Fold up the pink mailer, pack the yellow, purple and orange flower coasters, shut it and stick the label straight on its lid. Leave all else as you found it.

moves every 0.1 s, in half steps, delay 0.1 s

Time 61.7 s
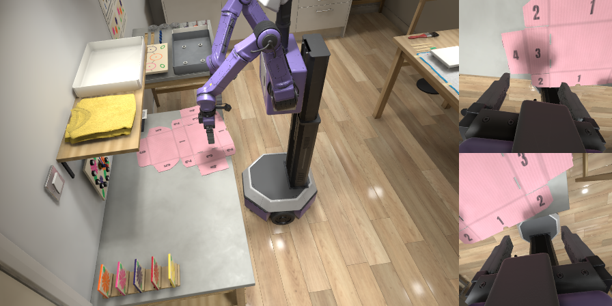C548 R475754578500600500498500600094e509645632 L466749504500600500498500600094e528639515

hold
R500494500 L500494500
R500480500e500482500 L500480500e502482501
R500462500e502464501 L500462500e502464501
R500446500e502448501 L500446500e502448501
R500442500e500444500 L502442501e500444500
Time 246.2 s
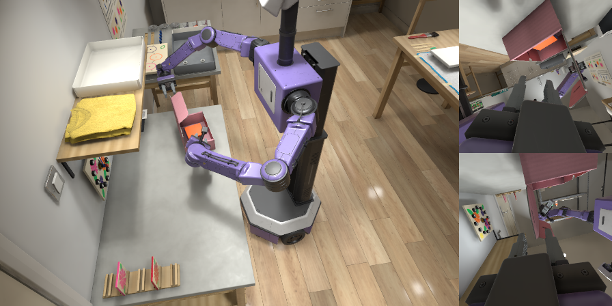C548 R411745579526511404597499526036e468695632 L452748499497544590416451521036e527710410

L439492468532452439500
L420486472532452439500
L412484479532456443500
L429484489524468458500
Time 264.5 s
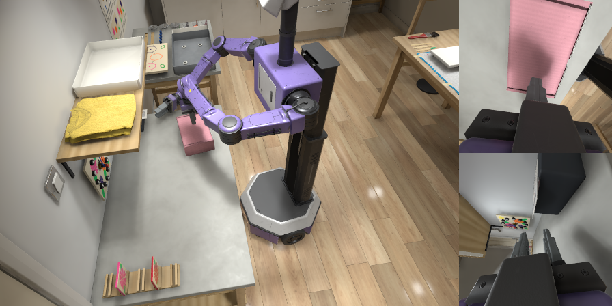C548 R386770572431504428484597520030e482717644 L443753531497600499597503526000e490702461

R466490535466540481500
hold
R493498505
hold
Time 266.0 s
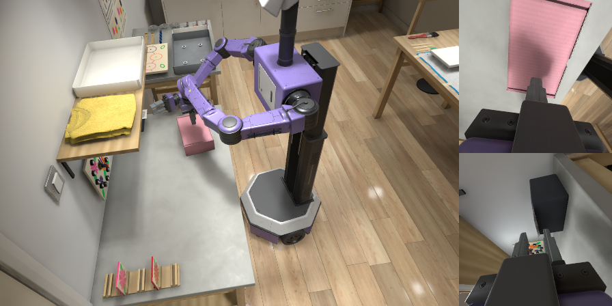C548 R380768579415500447500600500030e484719644 L443753531497600499597503526000e490702461

R477500488500500500496
R456500476500500500492
R447500469 L500500500
R453500471
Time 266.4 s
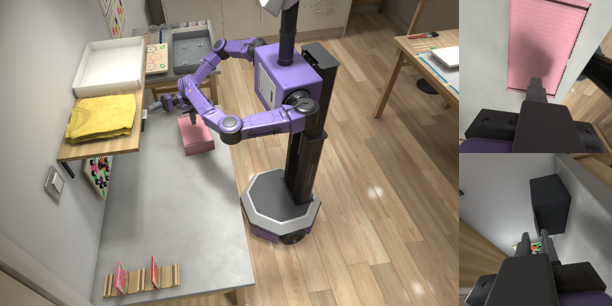C548 R376768576415500447500600500022e482720643 L443752531497600499597503526000e490702461

R472500481
hold
hold
R500498500500500500478
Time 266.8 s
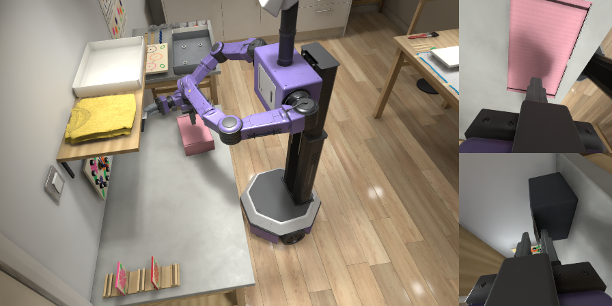C548 R371768573415500447500600500022e478722638 L443753531497600499597503526000e490702461

hold
hold
hold
R500498500
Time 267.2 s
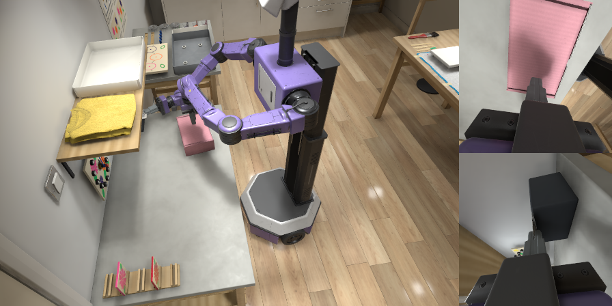C548 R371768574415500447500600500000e479722638 L443753531497600499597503526000e490702461

R500488500
R500472500
R500432500
R500400500
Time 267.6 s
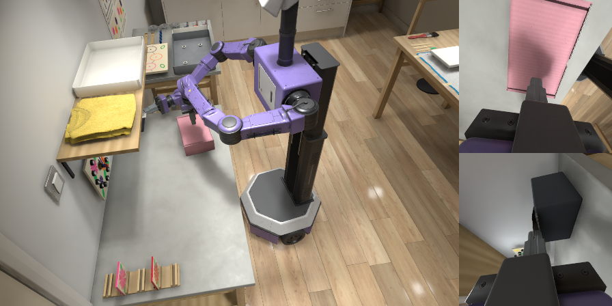C548 R371766573415500447500600500000e479721638 L443753531497600499597503526000e490702461

R502408500
hold
hold
hold
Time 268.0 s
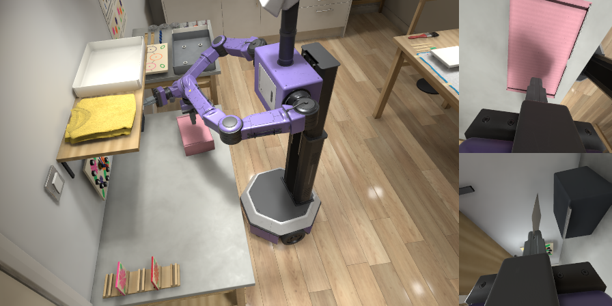C548 R371753573415500447500600500000e481715643 L443752531497600499597503526000e490702461

hold
hold
R543490490504474500500
R586486480506450499500
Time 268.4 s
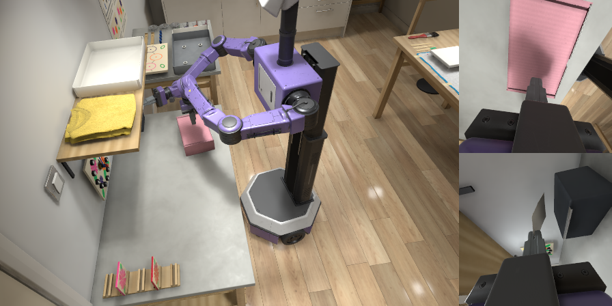C548 R371753573415500447500600500000e481715643 L443753531497600499597503526000e490702461

R619482472508428497500
R630484469511420495500
R626486464511418495500
R622490464511418495500
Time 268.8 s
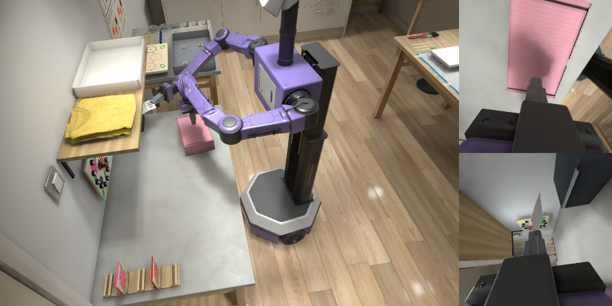C548 R388749569439503421499600504000e485708649 L443753531497600499597503526000e490702461

R616492463511418495500
R612494465513418495500
R610494465513418495500
R608498464513416495500
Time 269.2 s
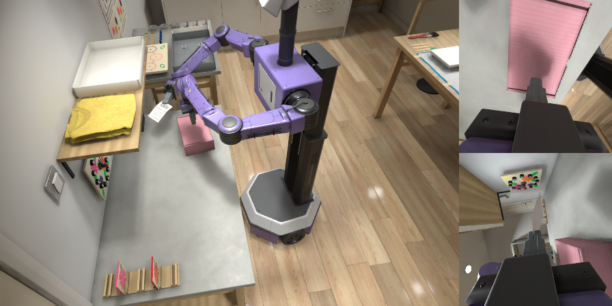C548 R407748563479509403499600509000e486704649 L443753531497600499597503526000e490702461

R604500462511416495500
R598506461511416495500
R594514459511418495500e436508435
R588520458510420497500e435514427
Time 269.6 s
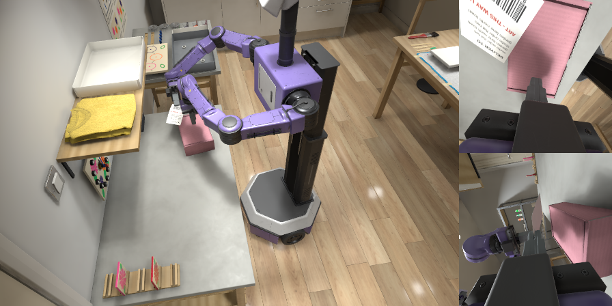C548 R423748558524514404496599514000e479703644 L443753531497600499597503526000e490702461

R574530461508428497500
R558534465508438499500
R534526477504460498500
R517514488
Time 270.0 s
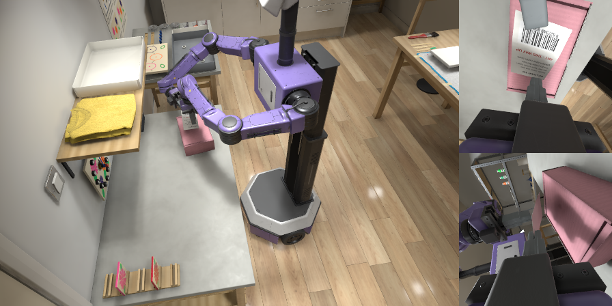C548 R434752551559518421492598516000e469705632 L443753531497600499597503526000e490702461

R506506497
R502502500500498500500
hold
hold
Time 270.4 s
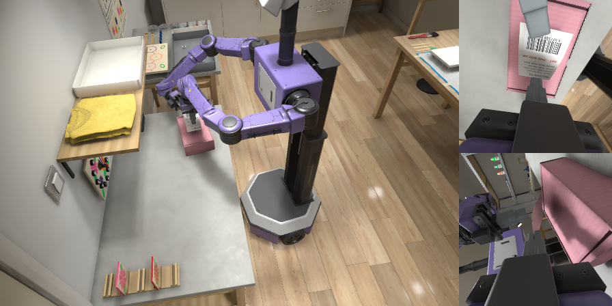C548 R436753551563518425491598516000e467706628 L443753531497600499597503526000e490702461

R500500498
hold
R502504500 L502504500
R500528500 L502526500
R500554500 L502554498e502530500
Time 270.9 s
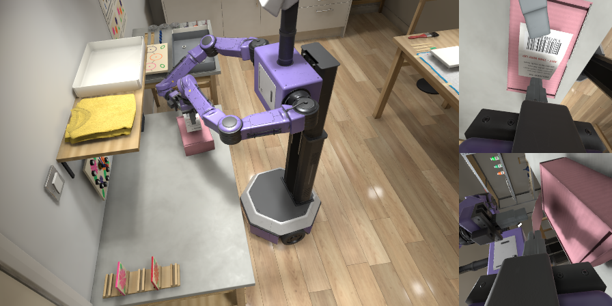C548 R436754550563518425491598516000e467706628 L443753531497600499597503526000e490702461

R500568498 L502574498e504544502
R498564498 L500578498e506548503
R500546500 L500568498e506540503
R500528500 L502556500e506532501
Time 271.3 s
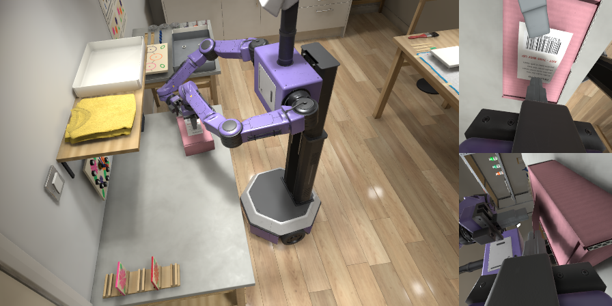C548 R436763550563518425491598516000e465710625 L443762531497600499597503526000e490707461

L502542500
R500504500502500500514 L502530500
R500496500 L500516500
R498494502
